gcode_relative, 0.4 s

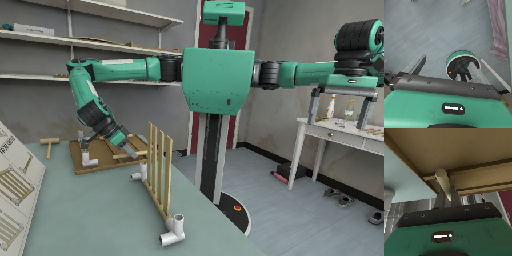R 441 -263 25, -43 46 -78, -72 -70 -1, 14. L 523 355 236, 0 0 -100, 0 -100 0, 110. Base. Camera 1106 66 327, -96 -16 -25, -18 98 7

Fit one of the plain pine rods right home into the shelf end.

T1 G91 G1 X11.8 Y23.7 Z37.9 A-3.8 B-3.2 C-0.2 S7.1
